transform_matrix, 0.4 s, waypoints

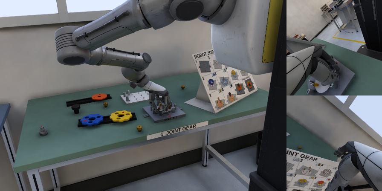R 560 -359 354, 0 0 -100, 100 0 0, 104, tips 9 -10 133, 25 112 135, 7 113 135, -11 113 131. L 452 158 39, -2 -5 -100, 38 92 -5, 7, tips 16 -38 134, 26 -58 135, 7 -63 135, -11 -46 60. Base. Camera -458 552 514, 88 -30 -37, -35 -94 -5
right matrix: 0.000 1.000 -0.002 0.560 1.000 0.000 0.000 -0.359 0.000 -0.002 -1.000 0.354; gripper: 0.104; thumb: 0.009 -0.010 0.133; index: 0.025 0.112 0.135; middle: 0.007 0.113 0.135; ring: -0.011 0.113 0.131
left matrix: -0.924 0.382 -0.020 0.452 0.383 0.923 -0.048 0.158 0.000 -0.053 -0.999 0.039; gripper: 0.007; thumb: 0.016 -0.038 0.134; index: 0.026 -0.058 0.135; middle: 0.007 -0.063 0.135; ring: -0.011 -0.046 0.060
base: 0.000 0.000 0.000

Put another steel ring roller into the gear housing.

right matrix: 0.000 1.000 -0.001 0.560 1.000 0.000 0.000 -0.359 0.000 -0.001 -1.000 0.353
left matrix: -0.924 0.383 -0.021 0.452 0.383 0.922 -0.048 0.158 0.001 -0.052 -0.999 0.055; gripper: 0.026; thumb: 0.015 -0.031 0.134; index: 0.026 -0.071 0.135; middle: 0.007 -0.074 0.135; ring: -0.011 -0.045 0.068
